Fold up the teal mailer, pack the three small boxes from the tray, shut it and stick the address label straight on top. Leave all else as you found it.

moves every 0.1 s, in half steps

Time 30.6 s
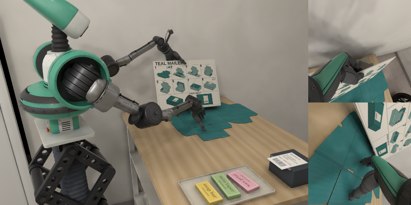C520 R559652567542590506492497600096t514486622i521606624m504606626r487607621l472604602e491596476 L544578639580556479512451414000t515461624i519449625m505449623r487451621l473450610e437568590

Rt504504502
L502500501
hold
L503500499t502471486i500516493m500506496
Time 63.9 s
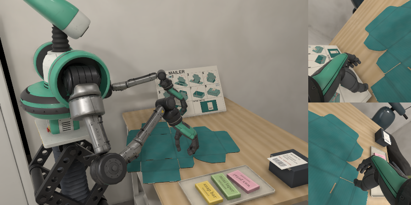C520 R527637479483599501599517497026t515526624i521567625m504568625r488568622l472570609e461613415 L525635584483599501402483504070t515496624i521411626m504411625r487410621l473409608e427596581

Le511528448
Le514524447
Le511516457
hold
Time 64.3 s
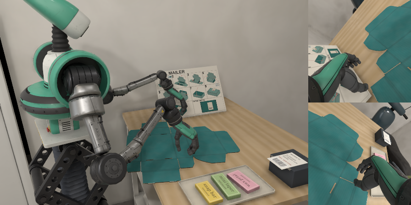C520 R527637479483599501599517497026t515526624i521567625m504568625r488568622l472570609e461613415 L525635584483598501402483504070t515496624i521411626m504411625r487410621l473409608e430601571

L500500500500500500500
hold
hold
hold
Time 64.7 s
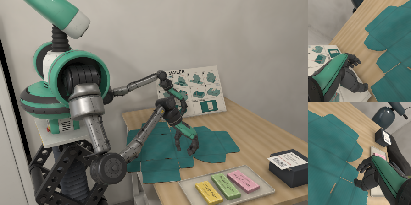C520 R526637479483599501599517497026t515526624i521567625m504568625r488568622l472570609e461613415 L525636584483598500402483504070t515496624i521411626m504411625r487410621l473409608e430601570

Re491510514
Re475524535
Re465532552
Re461530559
